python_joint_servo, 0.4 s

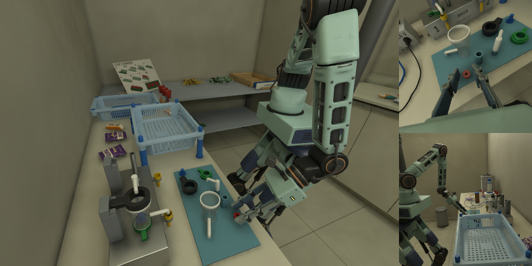R joints -57 52 19 126 -102 59 -7, 323 321 38, 71 -7 -70, -10 -100 0, 37. Torso joints 362. Base. Camera 515 655 509, -15 -86 -49, -99 16 3
arm.servo_j([-0.997, 0.915, 0.324, 2.208, -1.772, 1.038, -0.126])
arm.gripper.move(0.037)
torso.move(0.362)
base.move(0.000, 0.000, 0.000)

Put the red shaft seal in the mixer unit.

arm.servo_j([-0.999, 0.933, 0.319, 2.202, -1.787, 1.039, -0.112])
